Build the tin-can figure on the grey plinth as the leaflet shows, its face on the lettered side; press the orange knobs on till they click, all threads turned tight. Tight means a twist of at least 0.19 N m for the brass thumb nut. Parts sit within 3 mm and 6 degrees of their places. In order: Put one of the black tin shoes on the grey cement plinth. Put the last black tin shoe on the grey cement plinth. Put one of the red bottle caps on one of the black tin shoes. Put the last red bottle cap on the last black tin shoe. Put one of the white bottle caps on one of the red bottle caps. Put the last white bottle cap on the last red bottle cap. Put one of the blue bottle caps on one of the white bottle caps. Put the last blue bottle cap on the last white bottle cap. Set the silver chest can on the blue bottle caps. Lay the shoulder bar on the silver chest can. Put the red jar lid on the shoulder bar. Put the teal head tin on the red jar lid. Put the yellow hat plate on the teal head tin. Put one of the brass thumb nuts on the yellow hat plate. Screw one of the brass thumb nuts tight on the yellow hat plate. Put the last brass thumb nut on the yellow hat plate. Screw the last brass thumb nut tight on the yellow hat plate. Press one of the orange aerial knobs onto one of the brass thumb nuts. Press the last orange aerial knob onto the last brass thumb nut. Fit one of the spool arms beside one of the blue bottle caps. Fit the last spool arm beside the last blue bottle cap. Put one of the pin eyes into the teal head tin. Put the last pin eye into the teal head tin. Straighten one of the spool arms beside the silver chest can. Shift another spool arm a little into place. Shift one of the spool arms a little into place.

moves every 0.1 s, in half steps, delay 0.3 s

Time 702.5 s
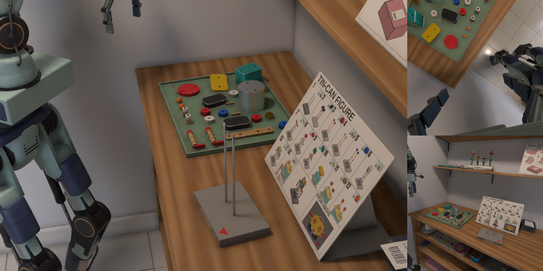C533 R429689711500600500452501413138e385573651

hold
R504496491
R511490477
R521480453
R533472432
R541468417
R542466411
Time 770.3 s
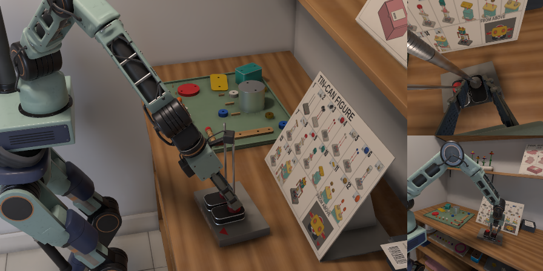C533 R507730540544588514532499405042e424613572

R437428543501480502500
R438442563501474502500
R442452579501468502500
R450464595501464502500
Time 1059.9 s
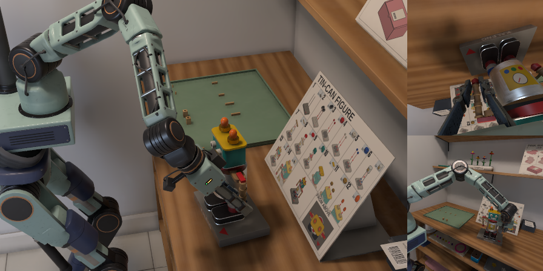C533 R513728528558580518468501595022e451629588

R500500500500500500507
hold
R500500500
hold
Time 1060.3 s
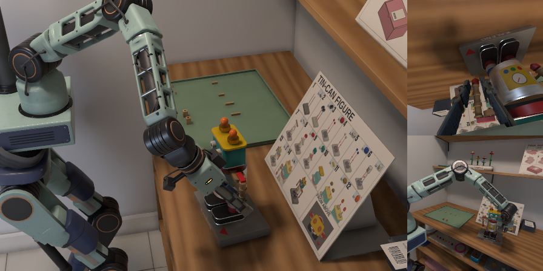C533 R513728528557580519468501595028e451629588

hold
hold
R489486496
R476468492
R453448488
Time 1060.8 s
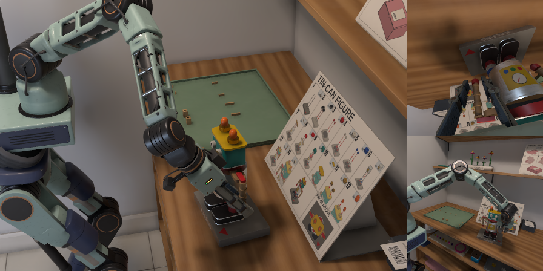C533 R513728528557580519468501595035e451629588

R434438489500500500497
R416438493e464450509
R406444496500500500496
R404452506
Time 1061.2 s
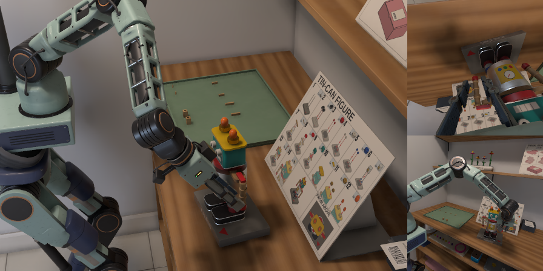C533 R506720526557580518468501595035e448625588

R400456515501498502500
R404462531
R414468546
R446480566e462458544
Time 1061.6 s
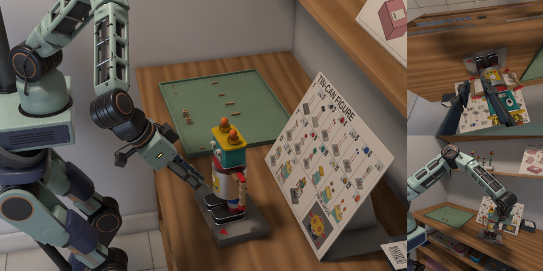C533 R486708527558580517468502595031e438613591

R478494581503498501497
R519512589
R544526587
R563534580501498502500
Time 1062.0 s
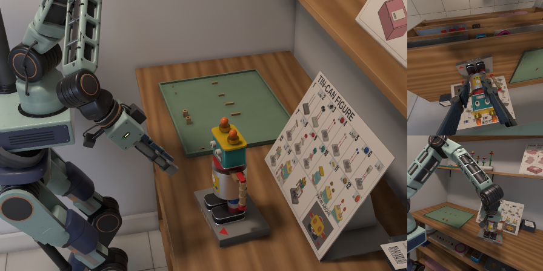C533 R471702536558579518468502595031e428602598

R571540574
R570542559
R565542548
R549536531e536522513
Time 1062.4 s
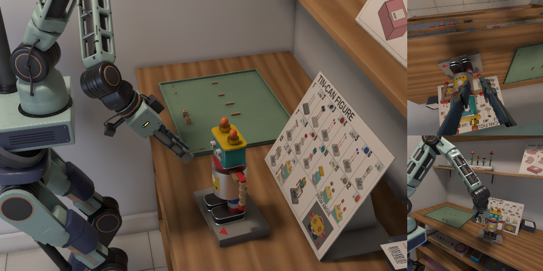C533 R481708556558579519467501594028e425598609

R531528518500500500500
R514516506
hold
hold
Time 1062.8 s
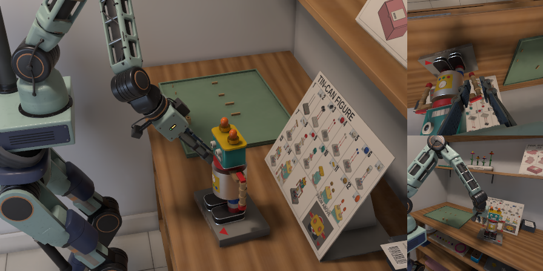C533 R494717565557580520467501594028e432601613

hold
R507510501
R516518501
R521526503
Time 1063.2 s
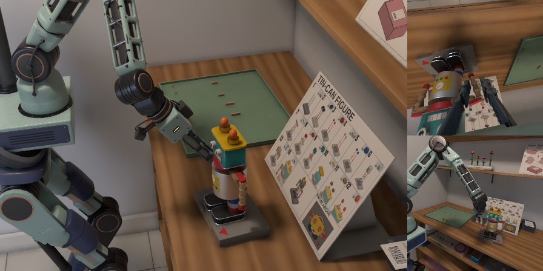C533 R495718565557580519467501594028e434603613

R521526503502498499500
R517522503
R512514501
hold
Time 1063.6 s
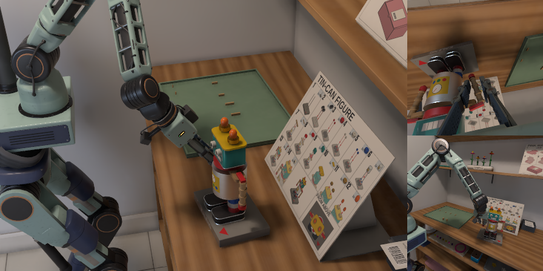C533 R498722566557580520467501594028e437605612

hold
R500500500500500500472
hold
hold
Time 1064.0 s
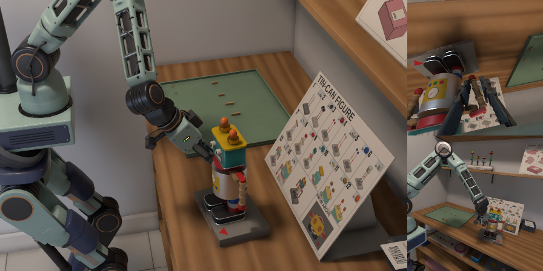C533 R500724566557579521466500594028e440608611

hold
hold
hold
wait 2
R499500494500502500500
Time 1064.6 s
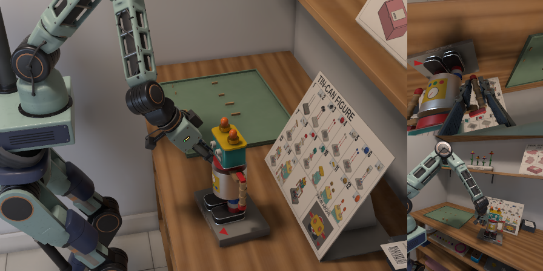C533 R500725566557579521466500594022e440608611

R497498499
R495496503500504500500
R496496505
hold
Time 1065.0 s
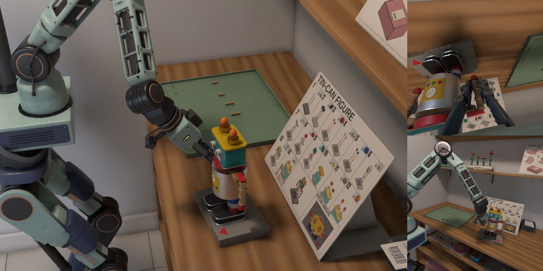C533 R500724567557579520466501594018e440608612

hold
R500500500504502498500
R501500497506506499500
R500504496
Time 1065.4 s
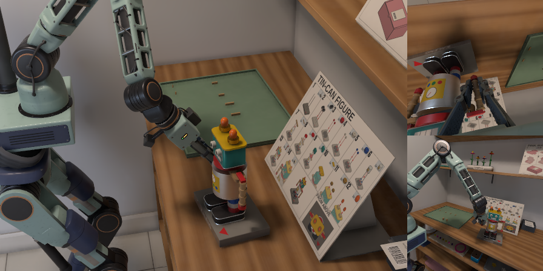C533 R499724567558579519467501595018e439607612

R499506498
R499506498
hold
hold
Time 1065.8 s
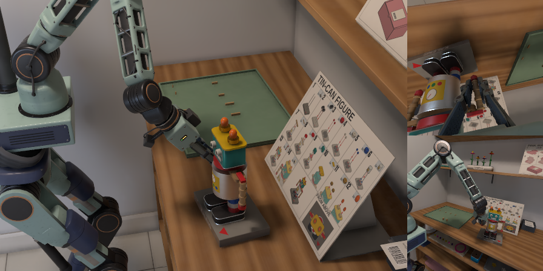C533 R499724567558579520469498595018e439607611

R499502498500500500510
R499502498500500500504
hold
hold
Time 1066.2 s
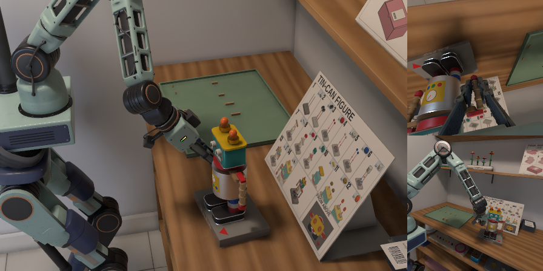C533 R499725567559579520470498595018e440607611

hold
hold
hold
R502500499
hold
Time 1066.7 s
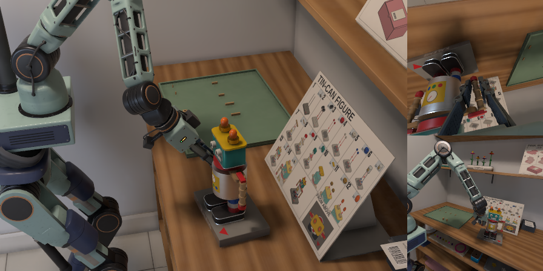C533 R499725567559579520470498595022e440607611

R499500498
R499500498
hold
R502500499500500500503
hold
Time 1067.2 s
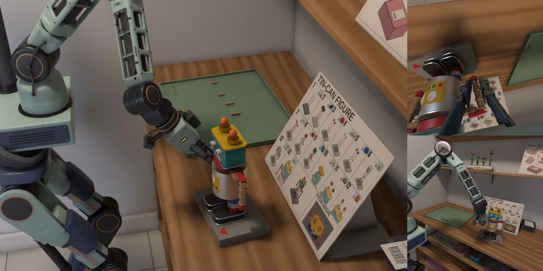C533 R499725567559579520470498595022e440607611

R500500500500500500504
hold
R500500500500500500507
hold
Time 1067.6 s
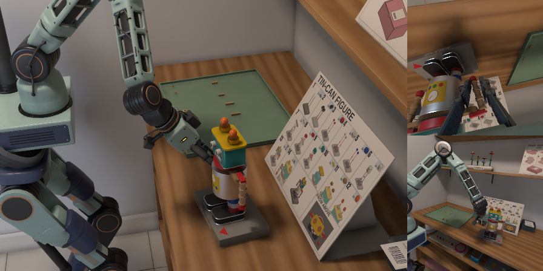C533 R500725566559579520470498595025e440608611

hold
hold
hold
hold
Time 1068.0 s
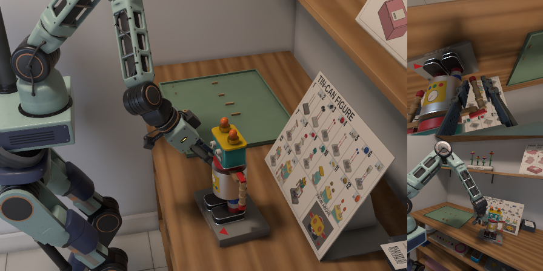C533 R500725566559579520470498595035e440608611

R501500502500506500500
R503498505498512501500
R504498507498514501500
R503498505498512501500
R501500502498510501500
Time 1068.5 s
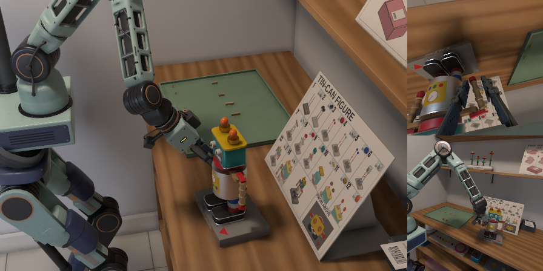C533 R500725567559579518472498596035e440607611

hold
R501500502498504501500
hold
hold
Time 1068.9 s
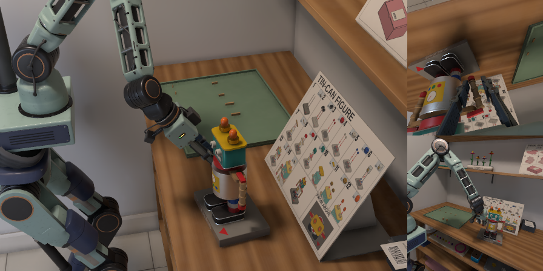C533 R500725567560579513480499598035e438605615

R500500500
R500500500500500500464
hold
hold
hold
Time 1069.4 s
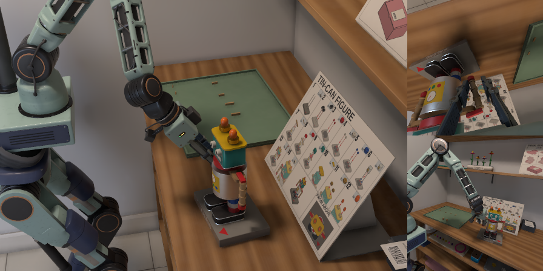C533 R500725568560579511482500598035e437605616

hold
hold
R500500500500496500500
R497498499500488500500
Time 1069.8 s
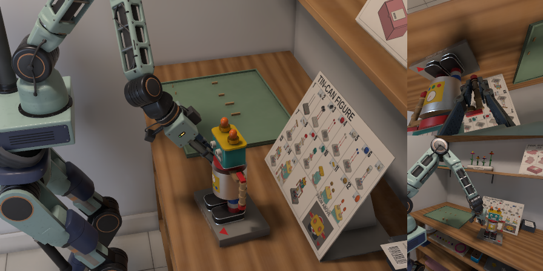C533 R500725568560579511482500598018e437605616

R495498498500482500500
R495498498500480500500
R497498499500484500500
hold
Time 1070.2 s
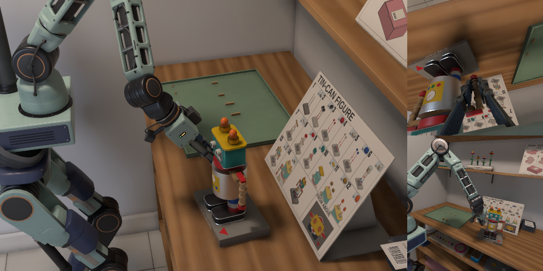C533 R500724568559579513478500598017e437605615

hold
hold
R501500497502502499500
R503500496
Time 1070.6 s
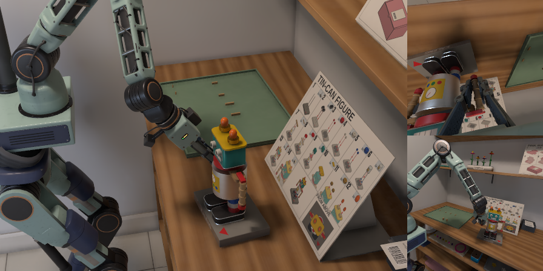C533 R499724567557579520467500594017e439606612

R501504497500502500500
R501506497e509506504
hold
hold
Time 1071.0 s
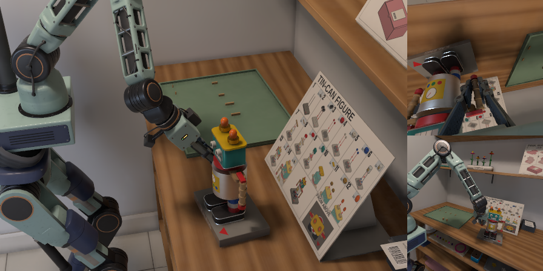C533 R500724567558579520468500595017e439607612

R500502500
hold
R499502498501500502510
R499502498500500500504
hold
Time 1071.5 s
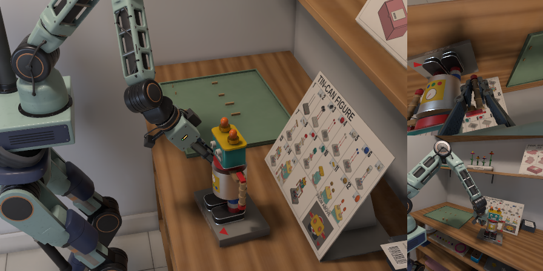C533 R500725567558579519469500595017e440607612

R501500502
hold
R502500499
hold
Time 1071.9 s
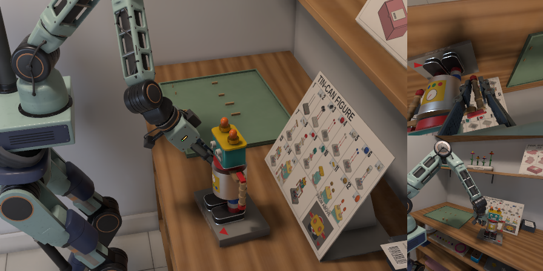C533 R500725567558579519469500595022e440607612

hold
R499500498
hold
R501500497500500500503
hold
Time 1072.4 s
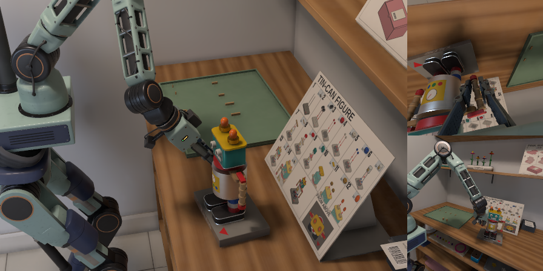C533 R500725567558579519469500595022e440607612

R500500500501500502506
hold
R500500500500500500507
hold
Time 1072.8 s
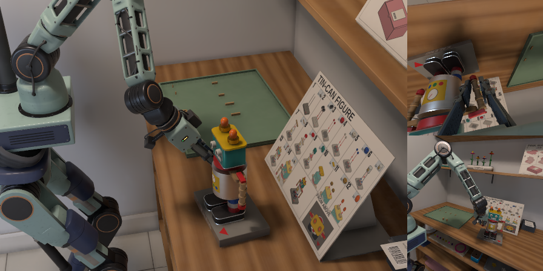C533 R500725566558579519469500595025e440608612

hold
hold
hold
hold
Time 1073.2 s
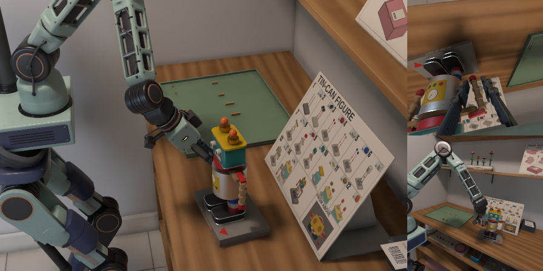C533 R500725566558579519469500595035e440608612

R498498505
R497498508499498498465
R498498505
hold
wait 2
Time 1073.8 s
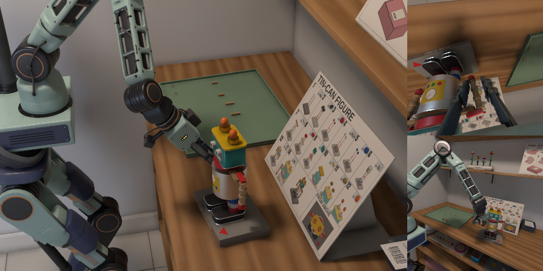C533 R499725567558579519468500595030e440607612

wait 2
R500498500
R500496500
hold
R500498500
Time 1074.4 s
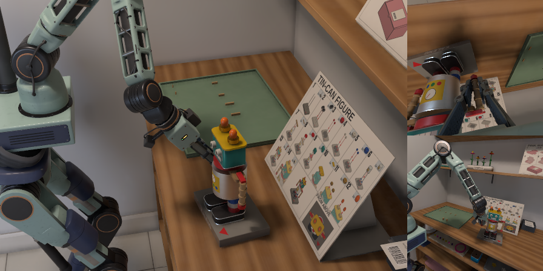C533 R500725567558579519468500595017e440607612

hold
hold
hold
R501502497
R501504497501500502500
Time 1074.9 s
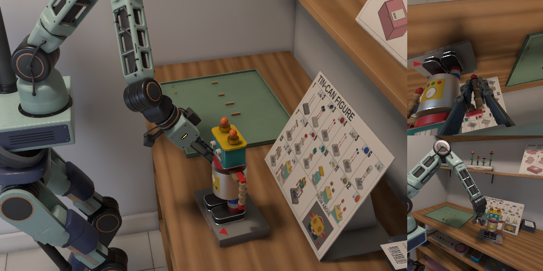C533 R499724567558579519468500595017e439607612

R502506499
R502506499
R499504498500500500500
hold
hold
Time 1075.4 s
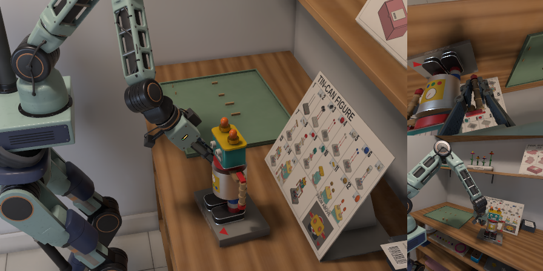C533 R500725567558579520468500595017e440607612

R500500500500500500500
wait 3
R500500500500500500510
R500500500500500500504
hold
hold
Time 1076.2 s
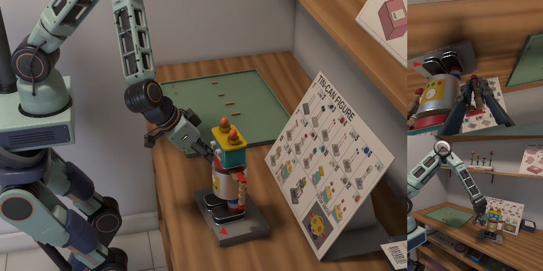C533 R500725567558579519468500595017e440607612

hold
R500502500
R501502497
R501502497
hold
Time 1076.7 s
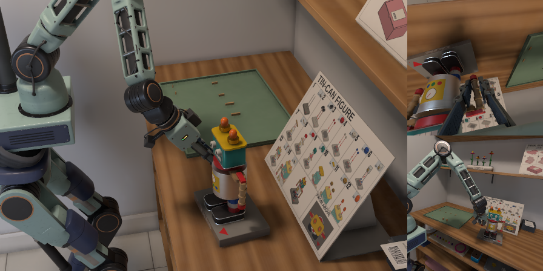C533 R500725567558579519468500595022e440607612

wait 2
R501500497
R501500497501500502503
hold
R500500500500500500505
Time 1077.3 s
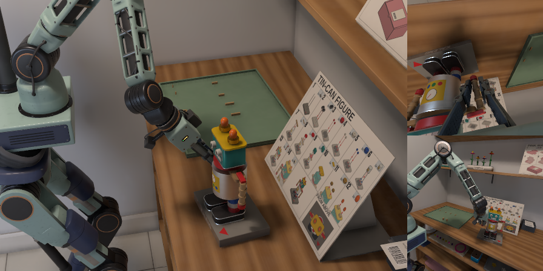C533 R500725567558579519468500595022e440607612

hold
R500500500500500500507
hold
hold
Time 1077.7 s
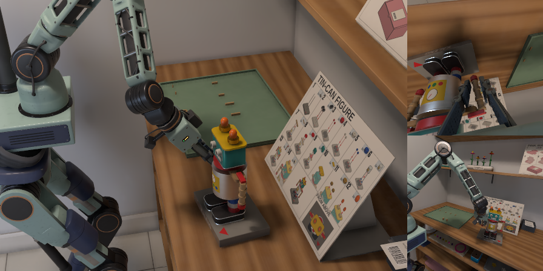C533 R500725566557580520467500595028e440608612

hold
R491486496
R480472492
R462454483501500497500
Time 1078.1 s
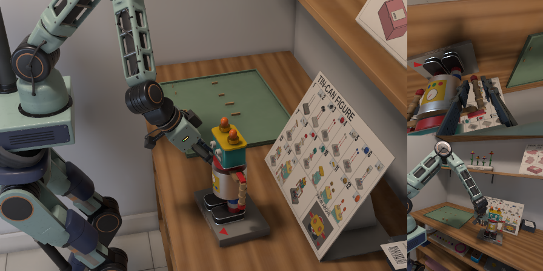C533 R500725567557580520467500595035e440608612

R451442474503500492497
R442440456505500484500
R441450442509500478496
R448466428510500475500
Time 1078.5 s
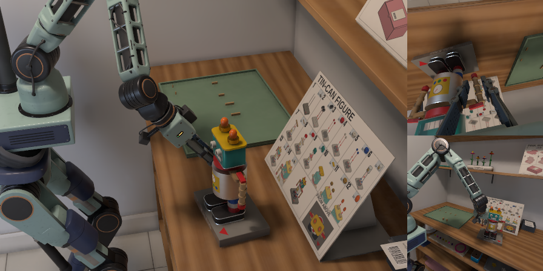C533 R496719565558579520468500595035e436604611

R456478414511498472500
R473498408510498470500e524560393
R493516407510500470500e529578389
R518536417511500472500
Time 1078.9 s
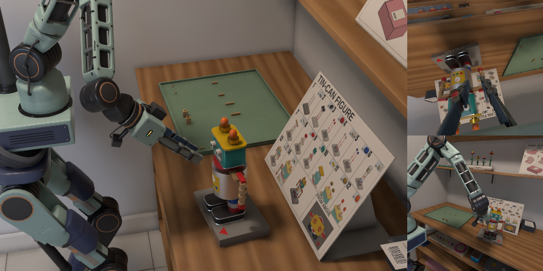C533 R483708553569568523468501595031e429601601

R540550428510500470500
R561558444510500470500
R571556464508500471500
R576552482508502476500
